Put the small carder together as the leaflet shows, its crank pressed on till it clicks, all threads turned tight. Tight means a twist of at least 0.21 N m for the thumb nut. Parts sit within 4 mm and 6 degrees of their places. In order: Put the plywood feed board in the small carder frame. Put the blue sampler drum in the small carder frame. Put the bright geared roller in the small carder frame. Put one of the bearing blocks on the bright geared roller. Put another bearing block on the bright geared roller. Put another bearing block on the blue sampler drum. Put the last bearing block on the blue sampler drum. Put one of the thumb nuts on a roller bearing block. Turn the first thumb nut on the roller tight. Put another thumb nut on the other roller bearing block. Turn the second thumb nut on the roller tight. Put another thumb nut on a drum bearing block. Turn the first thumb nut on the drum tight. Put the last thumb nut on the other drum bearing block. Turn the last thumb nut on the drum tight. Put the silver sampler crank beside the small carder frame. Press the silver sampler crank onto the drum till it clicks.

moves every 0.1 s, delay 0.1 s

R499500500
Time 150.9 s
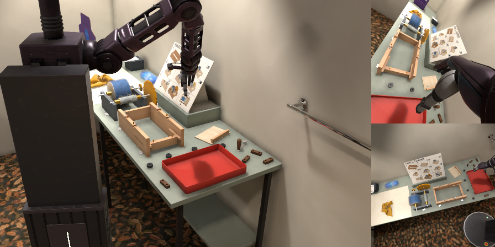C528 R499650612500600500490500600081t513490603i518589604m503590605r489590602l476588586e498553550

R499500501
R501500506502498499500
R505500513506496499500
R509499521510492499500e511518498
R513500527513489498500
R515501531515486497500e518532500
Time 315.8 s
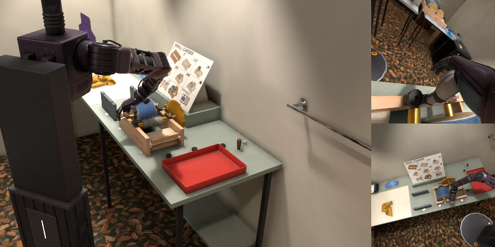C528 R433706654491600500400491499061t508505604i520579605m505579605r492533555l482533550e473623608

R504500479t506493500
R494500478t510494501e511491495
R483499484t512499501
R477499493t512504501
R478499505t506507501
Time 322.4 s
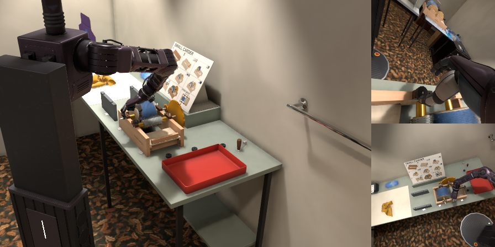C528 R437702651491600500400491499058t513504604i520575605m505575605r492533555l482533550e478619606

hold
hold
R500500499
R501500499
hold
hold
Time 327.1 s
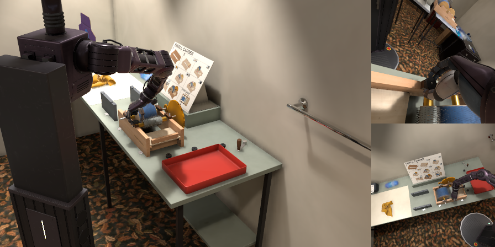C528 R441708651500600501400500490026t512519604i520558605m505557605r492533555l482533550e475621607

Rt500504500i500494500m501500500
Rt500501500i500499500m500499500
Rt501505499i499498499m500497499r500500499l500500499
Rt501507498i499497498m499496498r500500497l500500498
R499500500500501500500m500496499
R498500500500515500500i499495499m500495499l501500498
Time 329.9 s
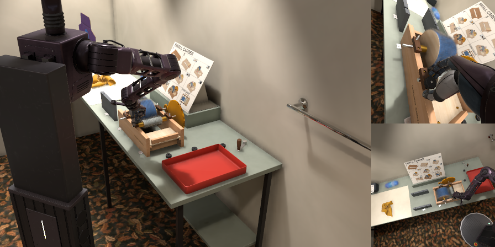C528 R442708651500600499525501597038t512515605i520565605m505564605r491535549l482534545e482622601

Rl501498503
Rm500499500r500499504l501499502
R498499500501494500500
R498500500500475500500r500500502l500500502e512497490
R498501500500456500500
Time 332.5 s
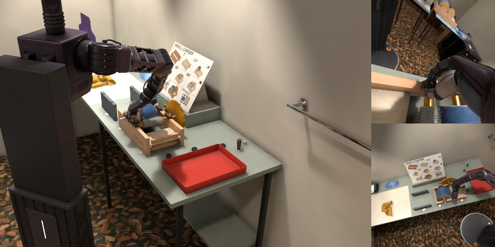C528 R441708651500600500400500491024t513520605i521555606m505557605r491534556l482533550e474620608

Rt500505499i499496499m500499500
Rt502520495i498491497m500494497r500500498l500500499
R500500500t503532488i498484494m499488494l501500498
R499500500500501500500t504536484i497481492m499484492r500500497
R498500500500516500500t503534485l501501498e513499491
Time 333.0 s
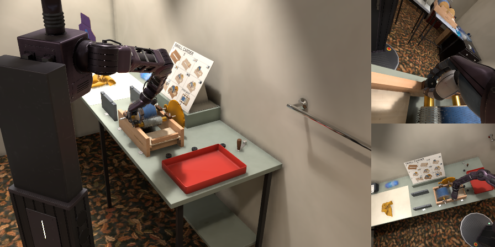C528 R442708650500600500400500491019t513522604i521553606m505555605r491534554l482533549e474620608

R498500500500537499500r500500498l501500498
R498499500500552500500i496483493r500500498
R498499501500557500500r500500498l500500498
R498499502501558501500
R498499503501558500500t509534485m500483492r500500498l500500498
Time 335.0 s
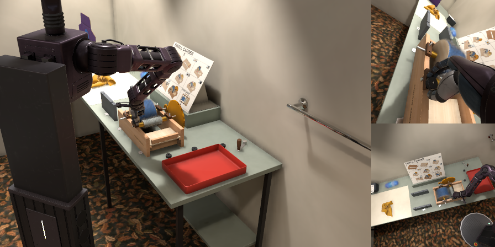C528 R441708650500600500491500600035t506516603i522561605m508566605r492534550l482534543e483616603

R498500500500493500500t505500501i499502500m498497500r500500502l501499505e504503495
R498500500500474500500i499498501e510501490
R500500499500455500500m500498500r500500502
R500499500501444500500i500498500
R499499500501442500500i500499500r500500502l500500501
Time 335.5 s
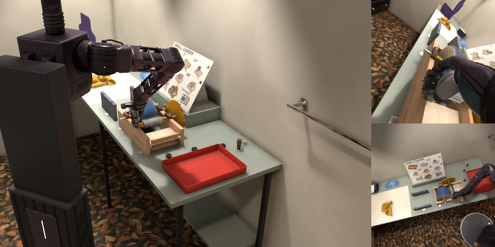C528 R441709651500600500453500588038t512514604i520565605m505565605r492534553l482533549e485614602

R499499500500441500500l500500501
R499499499500442500500r500500502l500500501e481507514
R499499499500442500500e482521507
R501500497499449499500e481527506
R502500498499469499500
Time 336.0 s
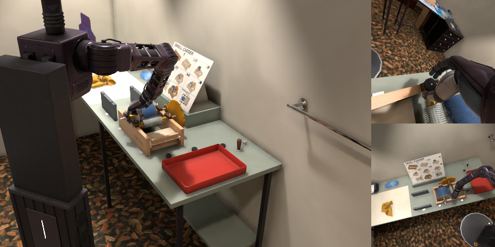C528 R441708651499600501400499508038t512514604i520564605m506564605r492534555l482533550e476618608

R500500499499489499500
hold
hold
Rt501502500i500498500m500498500
Rt501505500i500495500m500495500
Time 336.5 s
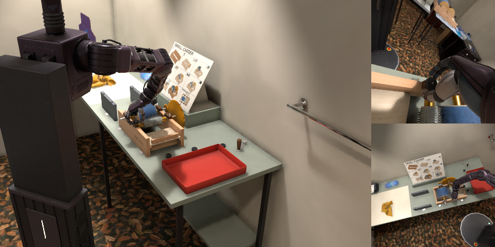C528 R442708650500600500400500491037t512514604i520564605m506564605r492534555l482533550e474620609

hold
Rt500504500i500495500m500495500
Rt500504500i500495500m500495500
Ri500495500m500495500
Rt500504500i500495500m500495500
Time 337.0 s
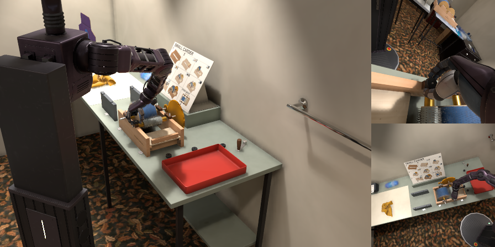C528 R441708650500600500400500491024t513520604i520556605m506557605r492534555l482533550e474620609

Rt500499500i500495500m499500500
Ri500497500
Rt501511498i499496499m500494498
Rt502523493i498490496m500488495r500500498l500500498
Rl501500498
Rt502523492i499488496m499488495r500500497
R499499500500515500500t502523492i499488496m499487495l501500498e514499490
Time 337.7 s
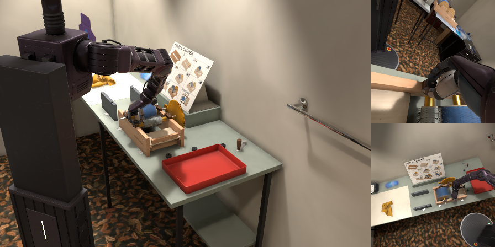C528 R441709650500600500400500491020t513522604i520553605m505556605r492534553l483533548e474620609

R498499500501537500500r500500498
R498499499501552500500t502523492r500500498l500500498
R497499500501556500500t506526490i497488495m500486494r500500498l500500498
R497499502500558500500t511529488i497488495m499483492r500500498
R498498504500559500500t512532486m498480491r500500498l500500498
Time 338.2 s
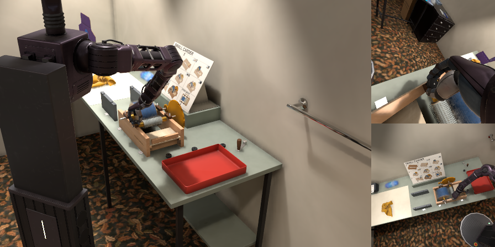C528 R440709649500600500423500564017t505523603i520548604m507557606r492533550l483533545e483613604

R500498506501559500500t514533485m498480490r500500498l500501498e498495503
R503499507501557499500t509532485i499493498m499477489e504516492
R508501503500543498500t500520490i499491497m500482492r499501499e507522487
R508501498499521499500t498515492i498487495l500501499e504513492
R508501496i497485494m500484493
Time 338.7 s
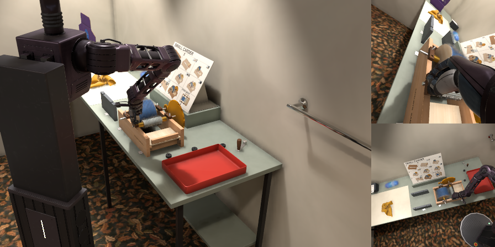C528 R439708652499600500489500599000t519544598i521548604m508550604r492534548l482534543e483616603

R507501496500501499500t498514492i496483493m496483492r500501499
Rl500501500
Rm496482491r500501499
R508501496t499513493m499482491r500501500
R509498496t498505498i501488496m500487495r500500501l500500501
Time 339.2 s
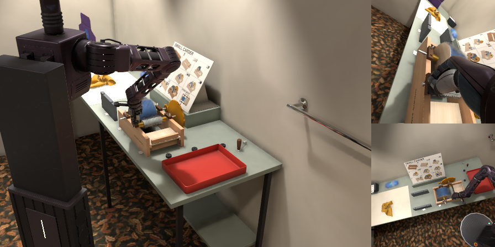C528 R438708652499600500490500599000t517544598i515548605m504551605r492535547l482535543e483616603

R509494496t497491504i503497499m501496498r500499505l501498505e507498494
R510491496t496484505i504503500m501500499l501498506e508499493
R509490496t495484505i502503500m501500498l500499503e508498493
R506493497t492483505i501503500r500500502l500500501e504498497
Rt496491502m500497498r500500502l500500502e501499499
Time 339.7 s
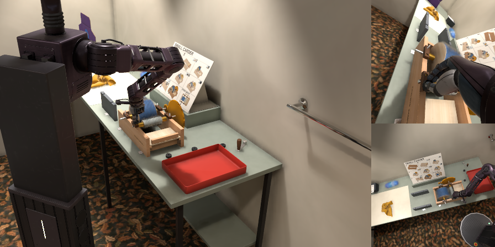C528 R441704650500600500491500600011t513529604i519551605m506553605r492534552l482534548e486615600

Rt499498501m500498500l500500501
Rt500501500r500500502l500500501
Rm500500501l500500501
hold
Rt500492500i501508500m500509500r500500501
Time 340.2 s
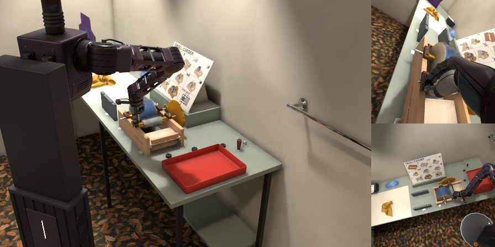C528 R441704651500600500491500600013t512526605i519552605m505552605r492534555l482533550e486615601

R499498500t500486500i501515500m500515500
R499496499e504501496
R499493495i500508500e509503490
R502491485500499499500e515506482
R506489470500497499500e522502473
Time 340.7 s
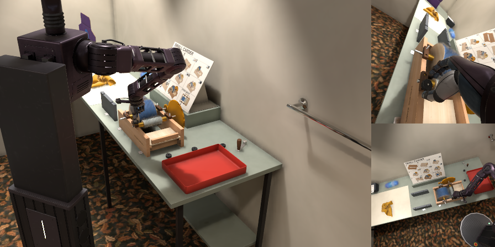C528 R441702649500600500490500600041t512513605i520566605m505567605r492534555l482533550e489616597

R510489456500495498500
R515491447501493498500e530501454
R519494442501493497500e530502446
R523498440501493497500e528504436
R525501442500492497500e524501432
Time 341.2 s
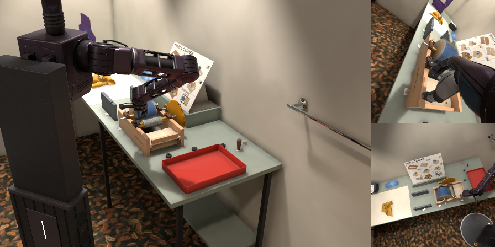C528 R450698624504600502480499598042t512512605i520566605m505567605r492534555l482533550e503617574

R528504444500492497500e518499429
R530506446500492497500
R533509448501492497500
R535513451501492498500
R536516455501493498500
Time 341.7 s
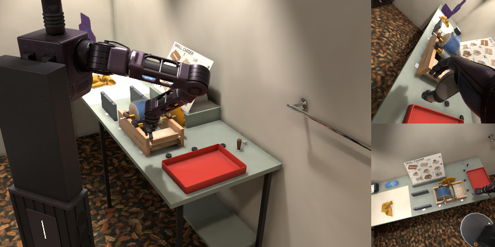C528 R466702597509600504466499594042t512512605i520566605m505567605r492534555l482533550e509613542

R533517462500493497500
R524515474500494497500
R514512486500495498500
R506507495
hold
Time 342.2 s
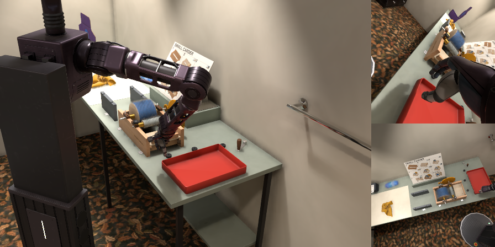C528 R477708585512599506458499591042t512512605i520566605m505567605r492534555l482533550e508611531

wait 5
R499500502
hold
hold
hold
B502500502
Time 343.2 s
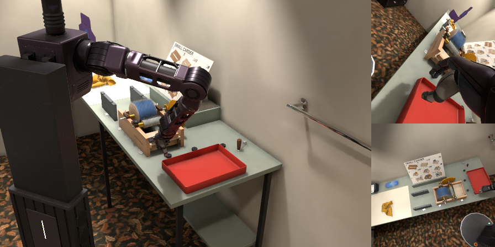C528 R477709586512599506458500591042t512512605i520566605m505567605r492534555l482533550e508611532

B511497513
B525494529
B540491547
B551490559
B556489565
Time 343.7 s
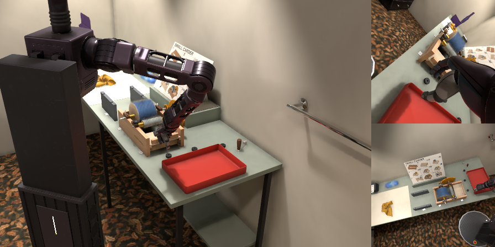C528 R480709609511599508447499585042t512512605i520566605m505567605r492534555l482533550e517612560

B555489563
R497498498 B547491555
B535493542
B520496525
hold
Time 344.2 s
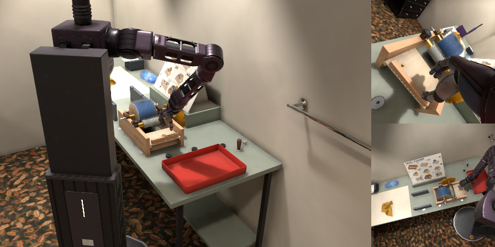C528 R479709644510599509433500574042t512512605i520566605m505567605r492534555l482533550e523611600

hold
hold
hold
hold
hold
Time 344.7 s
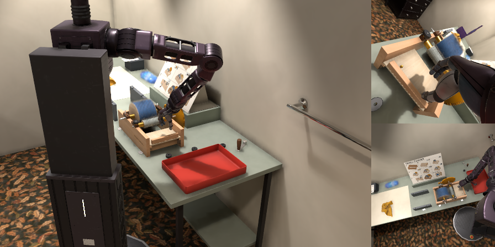C528 R479709643510599509433500574042t512512605i520566605m505567605r492534555l482533550e523611600

hold
hold
R500490499t500496500i500504500m500503500
R504480498
R515468492m500503500
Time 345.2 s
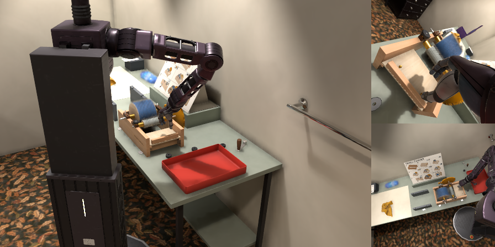C528 R479705642510599509433500574046t512510605i520569605m505569605r492534555l482533550e524609598

R525462485500499499500
R538465478500498500500
R549475476501496500500
R555498480501496499500
R553522487501496498500
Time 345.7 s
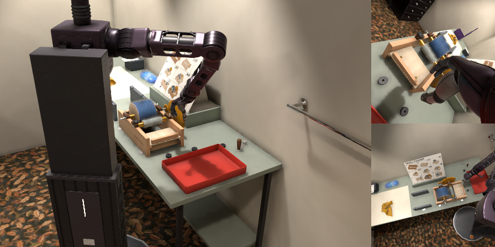C528 R499693632510599510430500572049t512509605i520570605m505570605r492534555l482533550e524593580

R540544497501496499500
R527556506501496499500
R514560514501496498500e499543557
R506559516500497497500e493547549
R497549511
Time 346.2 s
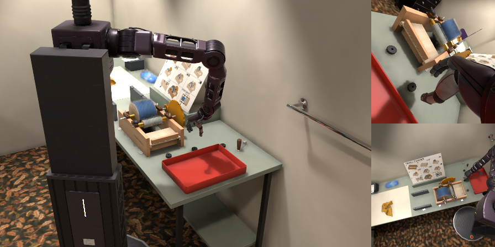C528 R513718636511599513425499567049t512509605i520570605m505570605r492534555l482533550e524611598

R495534506500499499500
R497517502
hold
R499501499
hold
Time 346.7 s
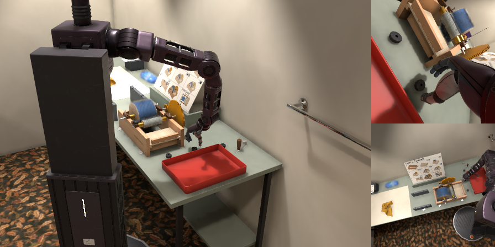C528 R512728637511598513425500566049t512509605i520570605m505570605r492534555l482533550e521620603

hold
R498504500t501505500i500495500m500495500
R498509500
R498513500t500505500i500495500m500495500
R499514500t500505500i500495500m500495500
R499514500i500495500m500495500
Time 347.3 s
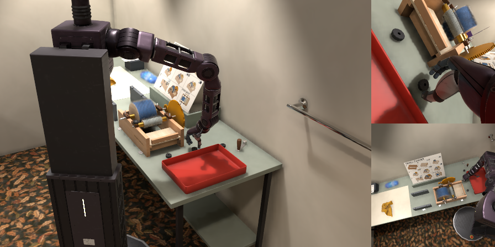C528 R512732637511598513425500566038t513514605i520565605m505564605r492534555l482533550e519624605

R499512500t500504500i500495500m500495500
R499509500t500504500i500495500m500495500
R498505500t500505500i500495500m500495500
R499502500t500505500i500495500m500495500
Rt500505500i500495500m500495500
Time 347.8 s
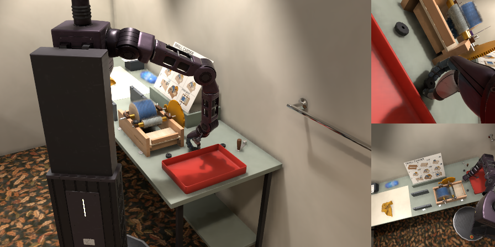C528 R512736637511598513425500566025t513520605i520557605m505557606r492534555l482533550e517628606

Rt500501500i500495500m500499500
Rt500504499i499499500m500498499
Rt501511497i499497499m500495498r500500498l500500499
Rt501517495i499495498m500493497l501500498
Rt501517495i499493498m499492497r500500497
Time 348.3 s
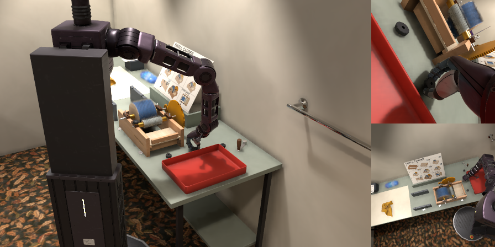C528 R512736637511598513425500566022t513521604i520555605m506556605r492534554l482533549e517628606

R499497500i499492498m499491497l501500498
R499491500t501515496r500500498l500500498
R496479498r500500498l500500498
R491465493r500500498l500500498
R482452487
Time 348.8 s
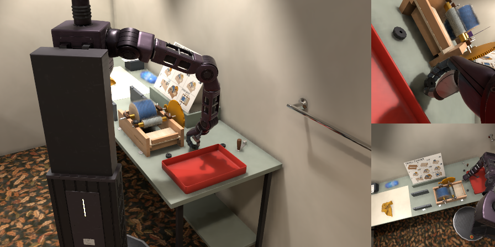C528 R510729636512598513425500566021t513522604i520555605m505556606r492534551l482533546e521621602

R474443483r500500498l500500498
R467439484500500500500
R462439489
R465450495500499500500r500501498l500501499
R475470500
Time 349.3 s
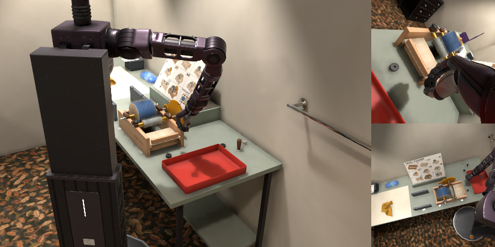C528 R496701630513598513425501566021t513522604i520555605m505556606r492534549l482534544e525598584

R485485504
R488491506
R487492507500499501500r499501499l500501499
R486492507
R486491507
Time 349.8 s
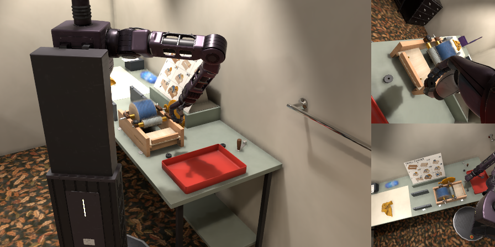C528 R491695632511599513423500564021t513522604i520555605m505556606r491535547l482535543e524598578

R488491506
R489490506500500500500
R489491506500499500500
R486492520500499500500
R482494542e506506544
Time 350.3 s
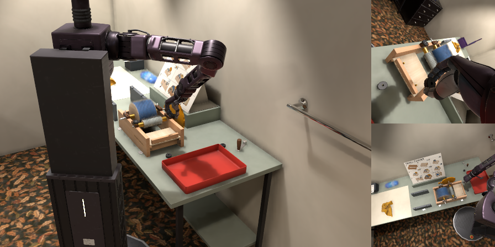C528 R485690636511598513423500564021t513522604i520555605m505556606r491535547l482535543e523602575

R482501562e508503574
R486511571
R492520568
R496524559500500500500e489516561
R499522541
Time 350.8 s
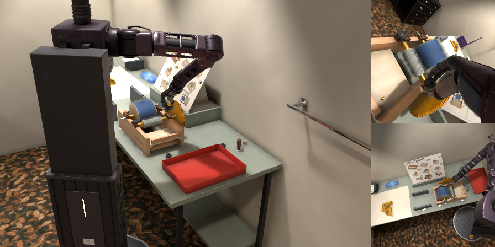C528 R480696667511599513423501564021t513522604i520555605m505556606r491535547l482535543e523605610

R500519522
R501512508
R500506501t500515496r500501500
hold
hold
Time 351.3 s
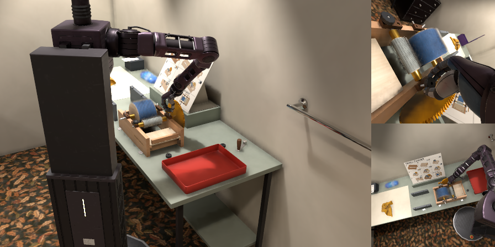C528 R480702673511599513423500564021t512522604i520555605m505556606r491536547l482535543e520609617

hold
R499500499
hold
R499500498
R499500498
hold
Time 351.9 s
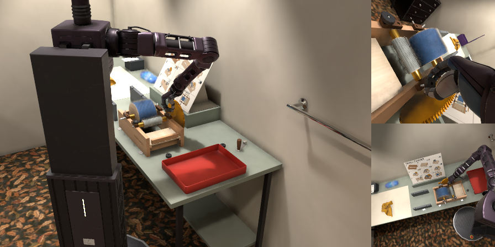C528 R480702673511599513423500564021t512522604i520555605m505556606r491536547l482535543e520610617

hold
hold
R498502501
R498504502
R498505503
R499504503
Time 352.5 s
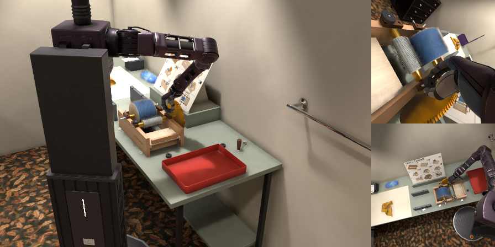C528 R480703673511599513423500564021t512522604i520555605m505556606r491536547l482535543e520611618

R499503502
R499503501
R499502500
R499502500
hold
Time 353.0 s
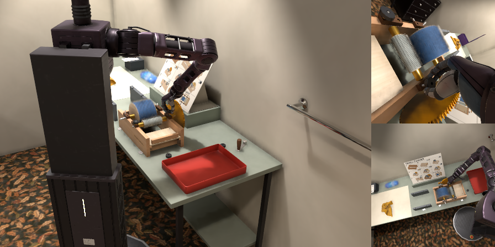C528 R480705674511599513423500564021t512522604i520555605m505556606r491536547l482535543e519612618

hold
hold
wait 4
R498502500
R498503500
R498504500
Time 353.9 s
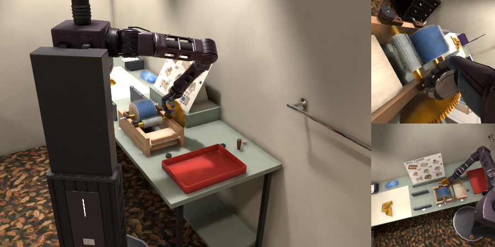C528 R480705674511599513423500564021t512522604i520554605m505556606r491536547l482535543e519612619

R499504500
hold
hold
hold
Rt501512497i499494498m500494497
Rt500504499i500498499m500498499
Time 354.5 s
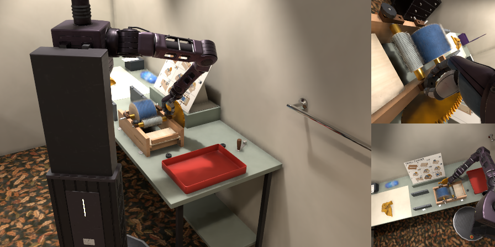C528 R480706674511599513423500564021t512521605i520554605m505555605r491536547l482535543e519613619

Rt500499500i500501500m500501500
Rt500497500i500504500m500503500
Rt500496500i500505500m500505500
Rt500484500i500517500m500517500r500498502l501498502
Rt501474499i500527500m500525500r500499503l500499502
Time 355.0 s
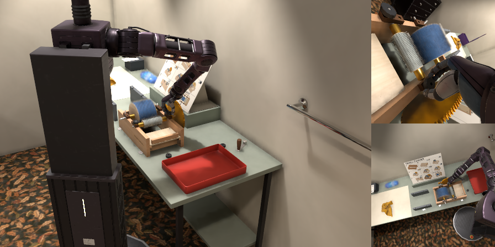C528 R480706674511599513423500564029t512517605i520559605m505559605r491536547l482535543e519613619

Rt501474498i500528499m500528500r500498506l500498505
Rr500500504l500499503
Rl501498503
Rt500498500r500500502l501499502
Rl501500501
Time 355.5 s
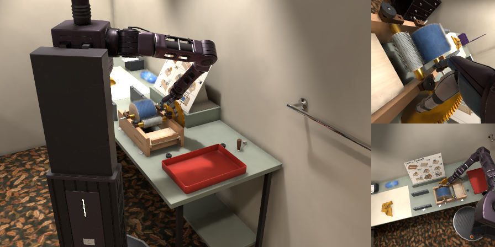C528 R480706674511599513423500564081t513489603i520589604m505590606r491534553l482532548e519613619

Rr500500502l500500501
Rl500500501
Rr500500501l500500501
R498496500501499501500
R498491500503499502500
R498487500508499507500
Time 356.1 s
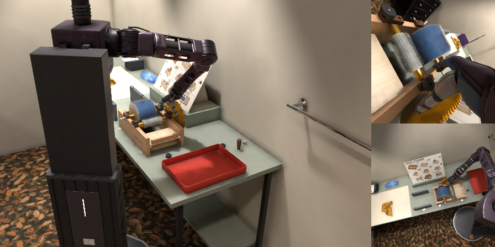C528 R480705674510598515422498563081t513490603i520589604m505590606r491534555l482532550e519612618

R498485500512499511500
R497486500516498516500
R496490501519497518500
R496496501520497520500
R497500502519498519500
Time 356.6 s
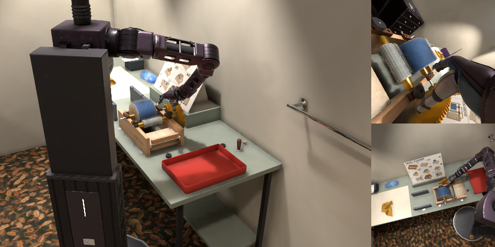C528 R478699675483590540426462555081t513490603i520589604m505590606r491534555l482532550e521616610

R498503502514498515500
R498504501510499510500
R498504500
R499502499502500502500
hold
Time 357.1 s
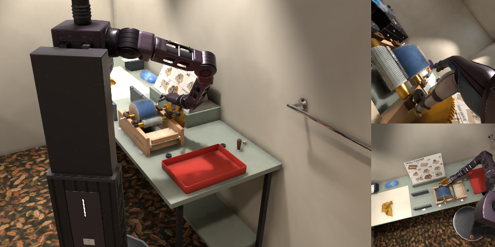C528 R477700676469579553432443546081t513490603i520589604m505590606r491534555l482532550e518623611

hold
hold
R489499499
R479499498
R476499502
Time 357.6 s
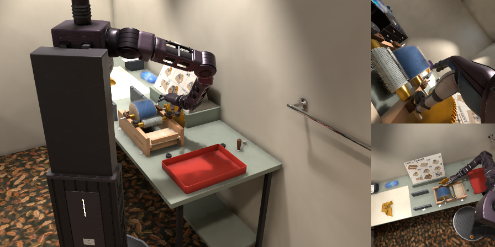C528 R474700676469579553432443546081t511487602i520589604m505590606r491534555l482532550e518623611

R479499508
R485499517500500500500t502506503
R493500522t500509503
R505500522t497510504
R517500517t492510503
